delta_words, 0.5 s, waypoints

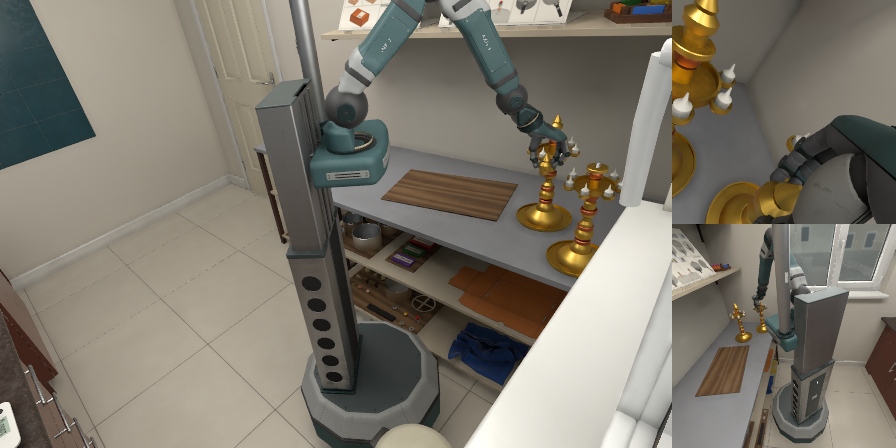R 515 558 1057, 0 100 6, 100 0 -10, 29, tips 15 24 124, 22 68 125, 4 68 126. Base. Camera 865, -8 53 84, 99 15 0

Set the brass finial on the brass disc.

R right 70 up 60 near 78 cw 7 close 15t501515497i499491497m500494498 B500500500
